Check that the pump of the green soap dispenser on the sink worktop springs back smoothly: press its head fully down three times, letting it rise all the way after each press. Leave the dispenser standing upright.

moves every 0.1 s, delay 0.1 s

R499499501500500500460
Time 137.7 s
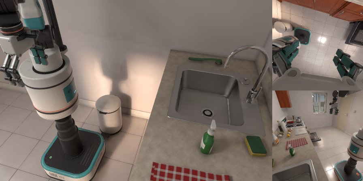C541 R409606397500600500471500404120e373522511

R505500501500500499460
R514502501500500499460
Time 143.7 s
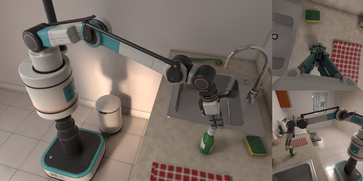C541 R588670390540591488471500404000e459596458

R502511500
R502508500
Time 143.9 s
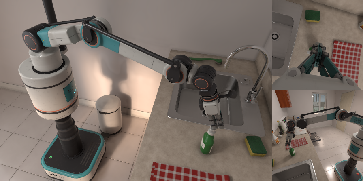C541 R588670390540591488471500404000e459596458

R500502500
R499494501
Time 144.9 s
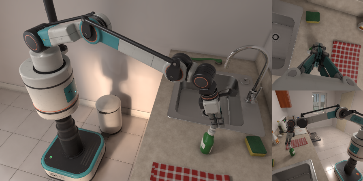C541 R588669390541591488471500404000e458592459

R502514500
R502513500
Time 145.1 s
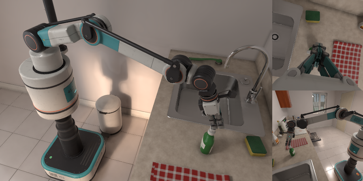C541 R588670390540591488471500404000e459594458

R503514499
hold
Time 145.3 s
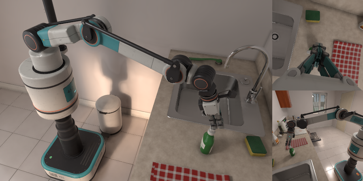C541 R588670390540591488471500404000e459594458

R503512499
R502508500
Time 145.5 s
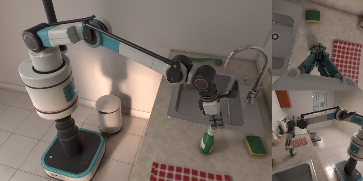C541 R588670390540591488471500404000e460596458

R500502500
R499494501
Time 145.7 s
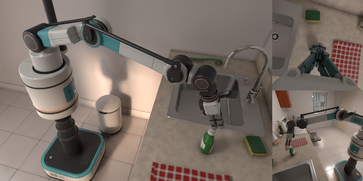C541 R588669390540591488471500404000e459595458

R497488501
R497486501
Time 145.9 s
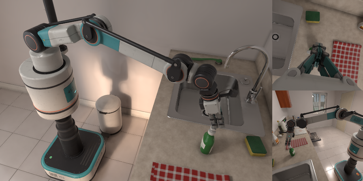C541 R588667390540591488471500404000e458592459

R498490501
R498496501
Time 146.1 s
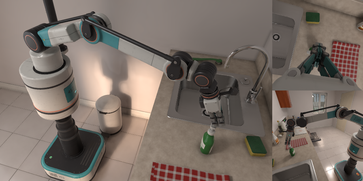C541 R588665390540591488471500404000e458590459

R498504501
R500511501
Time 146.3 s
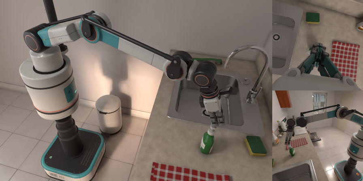C541 R588666390540591488471500404000e458590459

R501514500
R502515500
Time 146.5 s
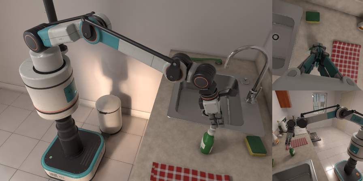C541 R588669390541591488471500404000e458592459

R502515500
R502513500
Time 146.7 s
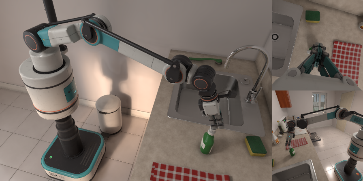C541 R588670390540591488471500404000e459594458

R503514499
R503515499
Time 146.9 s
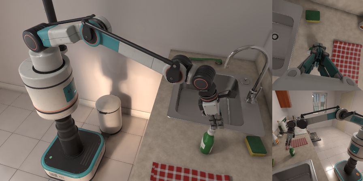C541 R588670390540591488471500404000e459595458

hold
hold
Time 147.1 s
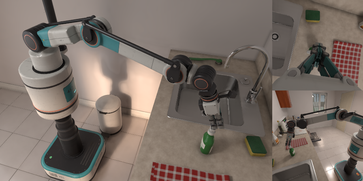C541 R588670390540591488471500404000e460596458

R503512500
R502508500
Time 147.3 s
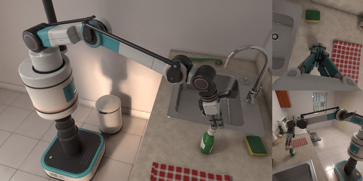C541 R588670390540591488471500404000e460596458

R501502500
R499494501
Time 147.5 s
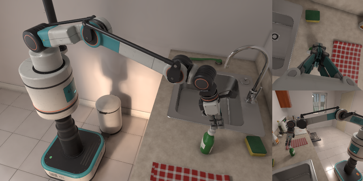C541 R588669390540591488471500404000e459595458

R497484501
R496477502500500499540
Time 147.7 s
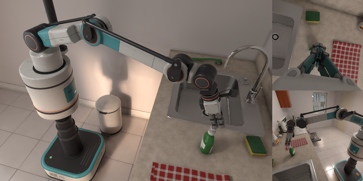C541 R588666390540591488471500404000e458592459

R493471503500500499540
R488466505500500500540
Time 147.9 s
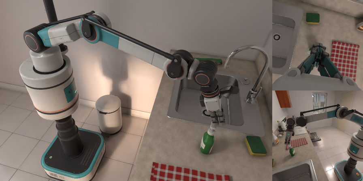C541 R587661391540591488471500404007e457587459

R481463508500500500540
R476462510500500500540
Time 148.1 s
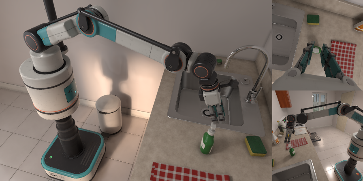C541 R583653392540591488471500404040e453579461

R474465510500500500540
R477470510500500500540
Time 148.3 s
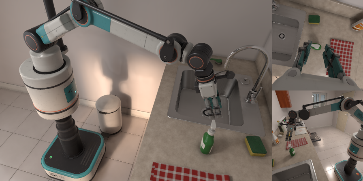C541 R578645394540591488471500404072e448569464

R483478507500500500540
R490486505500500500530
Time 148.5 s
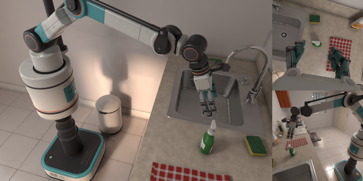C541 R574640396541591488471500404099e445564466

R495493502
hold
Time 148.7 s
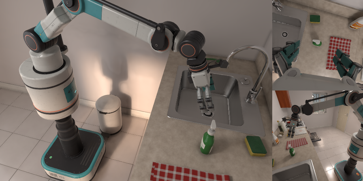C541 R573639397541591488471500404120e444562466

hold
hold
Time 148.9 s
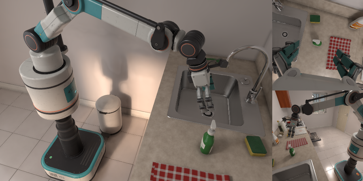C541 R573639396541591488471500404120e444562466

hold
hold
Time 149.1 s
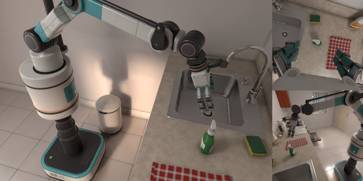C541 R573639397541591488471500404120e444562466

hold
hold
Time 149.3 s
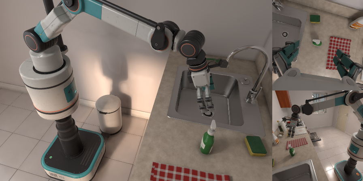C541 R573639397541591488471500404119e444562466

hold
hold
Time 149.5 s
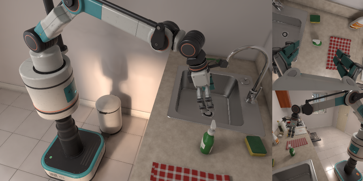C541 R573639397540591488471500404119e444562466

done
